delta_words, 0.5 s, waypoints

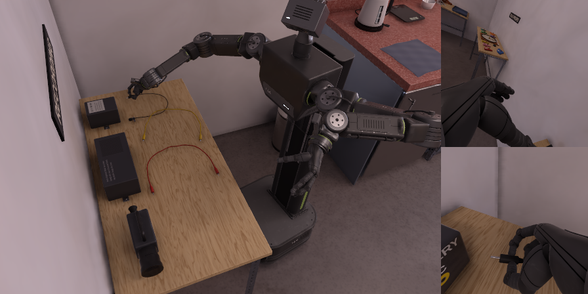R -404 1113 1364, -45 86 -25, -37 8 93, 2, tips 14 27 91, 22 46 92, 5 37 53, -8 34 49, -18 34 43. L 204 743 595, -90 38 -22, -29 -16 94, 81, tips 13 10 103, 18 -89 104, 3 -89 105, -11 -90 102, -24 -88 86. Base. Camera 1168, 2 73 68, 100 -3 0

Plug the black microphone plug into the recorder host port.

R right 109 up 9 near 115 tipnear 10 tipright 4 close 2t503510495i496492494m500500500r500501499l500501499 L right 0 B500500500
